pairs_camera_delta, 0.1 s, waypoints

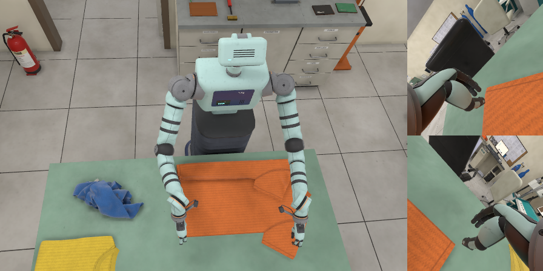R -94 439 1319, -6 49 87, 10 87 -48, 35, tips 12 16 104, 18 64 105, 3 64 105. L 412 478 1354, -4 63 77, -10 -77 62, 12, tips 12 -27 104, 18 -52 105, 3 -52 105. Base. Camera 2289, 6 -49 -87

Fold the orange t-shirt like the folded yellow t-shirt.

R: position x=-1 y=-2 z=+0 rotation rx=-0.1 ry=+0.1 rz=+0.0 grip=+1 thumb thumb_x=+0 thumb_y=+0 thumb_z=+0 index index_x=+0 index_y=+0 index_z=+0 middle middle_x=+0 middle_y=+0 middle_z=+0 | L: position x=+0 y=-2 z=+0 rotation rx=-0.5 ry=+0.0 rz=+0.0 grip=+1 thumb thumb_x=+0 thumb_y=+1 thumb_z=+0 index index_x=+1 index_y=+0 index_z=+1 middle middle_x=+0 middle_y=+0 middle_z=+0 | base forward=+35 left=+0 turn_left=+0.0
